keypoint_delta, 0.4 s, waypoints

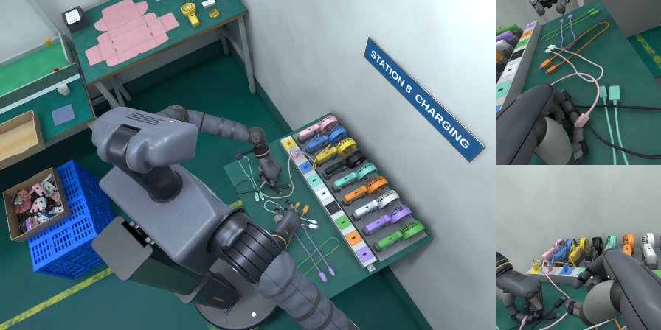R -23 1103 392, -18 57 80, 87 -29 40, 8, tips 16 30 125, 16 63 126, 7 44 74, -10 41 66, -21 39 59. L -88 1229 539, -18 97 -15, -65 0 76, 0, tips 17 -36 105, 19 -54 107, 6 -43 71, -10 -40 63, -21 -39 56. Base. Camera 1224, -12 88 45, 99 14 0

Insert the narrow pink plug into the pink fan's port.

R500499502t500500500i500500500m500500500r500500499l500500500 L500498499497500506503500499t501496499i501503499m500499496r499499497l500499498 B500500500
